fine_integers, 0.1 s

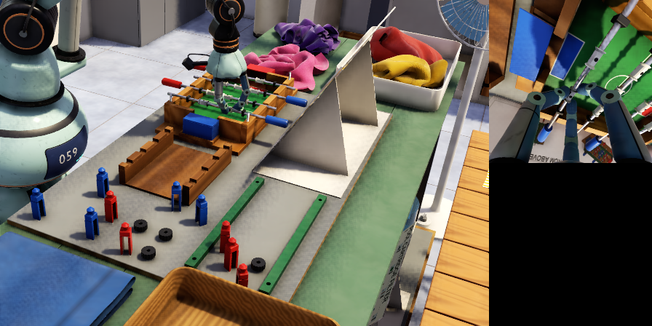R 333 244 81, 5 4 -100, 3 100 4, 17, tips 0 -10 147, 16 10 148, -16 12 148. Base. Camera 885 -962 726, -32 79 -52, 91 41 6
33348,24440,8075,444,30863,661,1682,0,-956,14720,1637,1050,14798,-1637,1188,14840,0,0,0

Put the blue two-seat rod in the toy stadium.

33288,24428,7560,436,30790,713,189,0,125,14170,622,326,14297,-597,467,14332,-4,4,0
